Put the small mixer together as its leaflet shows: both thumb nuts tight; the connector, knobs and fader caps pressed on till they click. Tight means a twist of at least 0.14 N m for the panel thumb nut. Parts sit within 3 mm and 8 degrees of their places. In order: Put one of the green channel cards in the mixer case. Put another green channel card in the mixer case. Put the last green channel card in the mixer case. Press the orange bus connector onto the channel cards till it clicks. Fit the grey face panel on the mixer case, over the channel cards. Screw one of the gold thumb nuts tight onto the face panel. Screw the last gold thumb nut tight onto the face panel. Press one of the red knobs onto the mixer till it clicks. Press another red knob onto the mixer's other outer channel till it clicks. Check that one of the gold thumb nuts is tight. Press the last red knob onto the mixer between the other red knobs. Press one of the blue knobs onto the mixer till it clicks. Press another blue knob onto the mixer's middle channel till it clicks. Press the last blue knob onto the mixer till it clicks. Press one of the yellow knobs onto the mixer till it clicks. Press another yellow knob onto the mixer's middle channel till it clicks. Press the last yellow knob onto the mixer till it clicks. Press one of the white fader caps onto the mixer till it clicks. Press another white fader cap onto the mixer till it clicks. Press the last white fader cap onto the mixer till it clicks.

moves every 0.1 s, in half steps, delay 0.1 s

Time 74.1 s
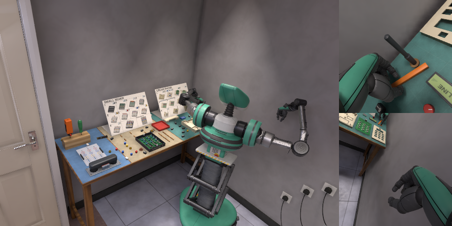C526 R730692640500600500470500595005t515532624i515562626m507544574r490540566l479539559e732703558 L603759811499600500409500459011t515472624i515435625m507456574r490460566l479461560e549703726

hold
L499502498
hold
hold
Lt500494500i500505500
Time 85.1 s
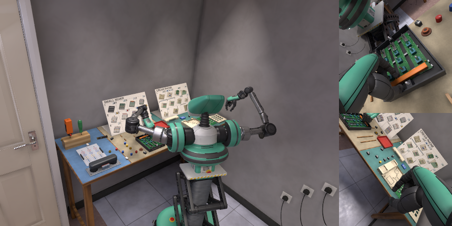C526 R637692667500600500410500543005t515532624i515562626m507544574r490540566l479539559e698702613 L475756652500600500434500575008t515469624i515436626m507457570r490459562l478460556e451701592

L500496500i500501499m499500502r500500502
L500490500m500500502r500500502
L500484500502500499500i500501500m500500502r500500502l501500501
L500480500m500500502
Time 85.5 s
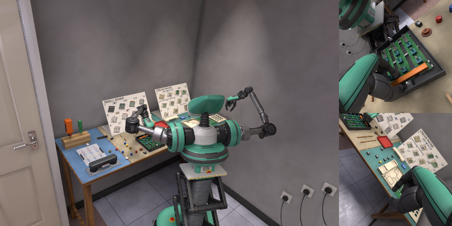C526 R637692667500600500410500543005t515532624i515562626m507544574r490540566l479539559e698702613 L475754652500600500434500575008t515469624i515436625m506457572r490459564l478461558e451701592

L500484500
Ll500500501
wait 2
Lt500495500i501506500
hold
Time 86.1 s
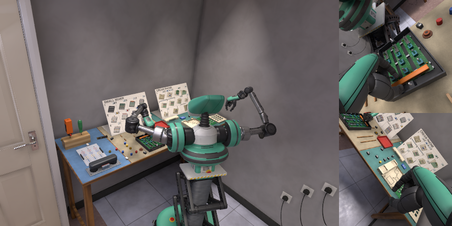C526 R637692667500600500410500543005t515532624i515562626m507544574r490540566l479539559e698702613 L475752652500600500434500575007t515469624i515437626m506457574r490459566l479461560e451700592

Li501506500
Lt499496500i500506500
Lt499496500i500506500
Lt500496500i501506499
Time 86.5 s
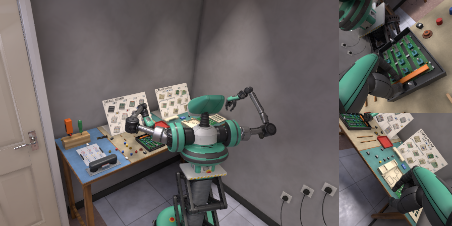C526 R637692667500600500410500543005t515532624i515562626m507544574r490540566l479539559e698702613 L475752652500600500434500575000t515464624i516444626m506457574r490459566l479461560e451700592

L502500499t500495500
L501504497t500495500
L502508496498500501500t501496498i501505498l500500499
L501510497t501496498i501506498m500500497r500500498l500500498e501496502
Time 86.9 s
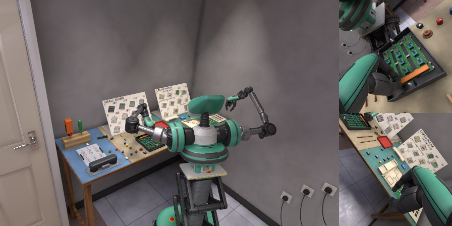C526 R637692667500600500410500543005t515532624i515562626m507544574r490540566l479539559e698702613 L475752652500600500434500575000t515460625i517448626m506457574r490459566l479461560e451700592

L500512500r500500497l500500497
L500510500m500500497r500500497
L500514500t501493498i501509497m500500497r500500497l501500498
L498518501r500499498l501499498
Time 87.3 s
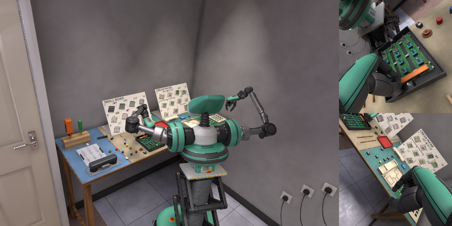C526 R637692666500600500410500543005t515532624i515562626m507544574r490540566l479539559e698702613 L476754651500600500434500575000t515460624i517450625m506457571r490459563l478460557e451700592

L498520501m500500498r500499498
Lm500500498
L497514502l500500499
L498506504
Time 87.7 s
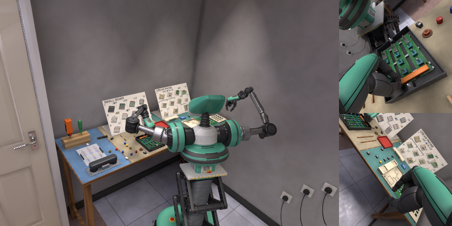C526 R637692666500600500410499543005t515532624i515562626m507544574r490540566l479539559e698702613 L476754651500600500434500575000t515461625i517451625m506457568r490459560l479460555e451700592

L498500504
L499492503
L500488500
L500488500t501492497
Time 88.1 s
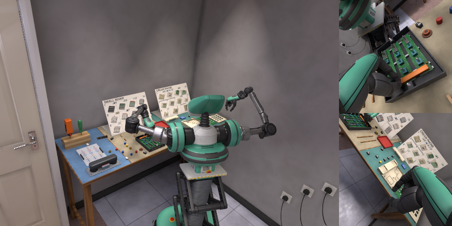C526 R637692667500600500410500543005t515532624i515562626m507544574r490540566l479539559e698702613 L475754651500600500434500575000t515460624i517450625m506457567r490459560l479460554e451700592

L500492500t501491497i502509497m500499499r499500499l500500499
Lt501490496i502510496m500499498r499499498
L500498500t501489496i501511496m500499498r500499498l500499498
Lt501488496i501511496m500500497r500499498
